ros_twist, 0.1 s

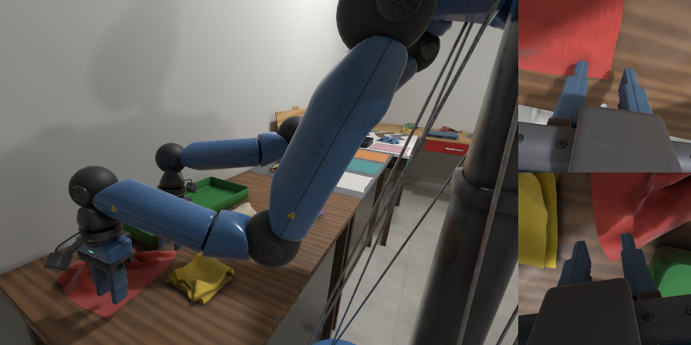R 508 229 47, -5 13 -99, 93 38 0, 33. L 468 409 46, 0 0 -100, -99 -12 0, 34. Base. Camera -2 626 456, 50 -80 -32, -84 -54 4

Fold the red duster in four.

right_twist: {linear: {x: 0.000, y: 0.000, z: 0.000}, angular: {x: 0.00, y: 0.00, z: 0.00}}
right_gripper: {position: 0.033}
left_twist: {linear: {x: 0.000, y: 0.000, z: 0.000}, angular: {x: 0.00, y: 0.00, z: 0.00}}
left_gripper: {position: 0.034}
cmd_vel: {linear: {x: 0.000, y: 0.000}, angular: {z: 0.00}}
